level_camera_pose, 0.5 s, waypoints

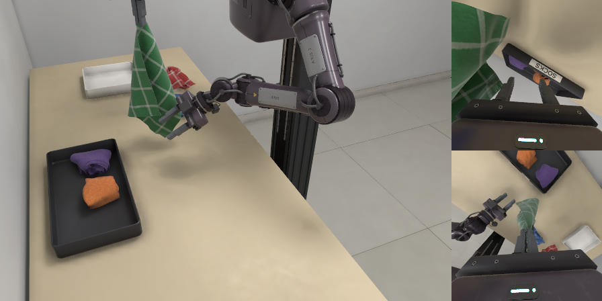R -240 362 1100, 0 100 0, -92 0 39, 2. L -181 661 1007, -82 55 -16, 44 43 -79, 52. Base. Camera 803, 0 60 80, 100 0 0
R440591525500600500408500539002 L455665502418555484544543421052 B500500500

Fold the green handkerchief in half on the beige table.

R440591525500600500408500538003 L455658506403524510493510401052
